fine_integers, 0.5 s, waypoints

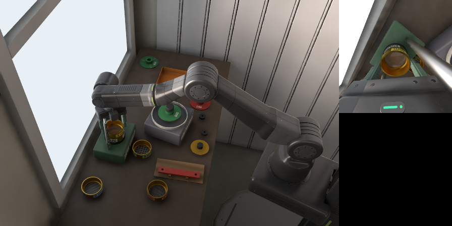R 741 208 127, -7 5 -100, -56 -83 0, 79. Camera 124 905 1250, 31 -59 -75, -87 -50 3
74089,20842,12668,-29797,9086,1268,7895

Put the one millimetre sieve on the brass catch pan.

74108,20850,12665,-29795,9085,1265,10195
